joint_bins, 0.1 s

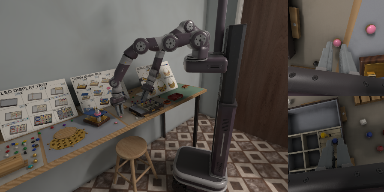R joints -38 56 50 52 -52 -17 -150, 443 175 56, 27 50 -82, 89 -46 0, 11. L joints 23 91 -12 66 1 35 -52, 524 389 36, -1 -1 -100, 46 89 -1, 18. Torso joints 896. Base. Camera -18 1133 497, 40 -84 -36, -91 -40 -7

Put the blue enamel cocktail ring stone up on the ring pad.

128 130 128 126 129 128 128 0 128 128 128 128 128 128 128 49 128 128 128 128
